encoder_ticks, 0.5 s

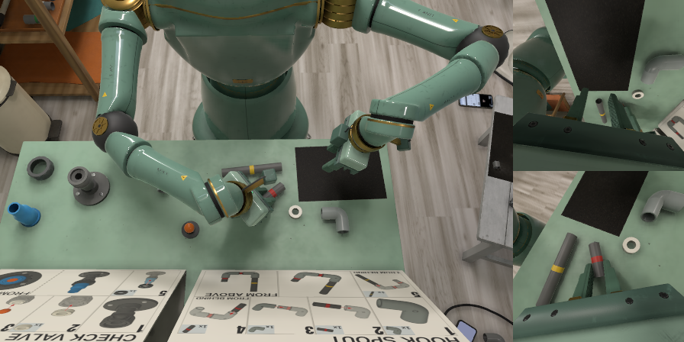R joints 102 6 -69 69 -114 111 -102, 574 70 21, -34 43 -84, 78 62 0, 19. L joints 122 61 -85 114 148 -104 -18, 508 211 82, -10 -36 -93, 96 -28 0, 37. Torso joints 82. Base. Camera 893 80 867, -41 -3 -91, -1 100 -3
3203,2113,1266,2831,749,3306,890,19,3439,2739,1084,3350,3735,869,1839,37,82,0,0,2048

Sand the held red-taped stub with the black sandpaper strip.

3215,2120,1285,2882,758,3274,835,0,3377,2747,1082,3366,3667,918,1808,100,82,0,0,2048
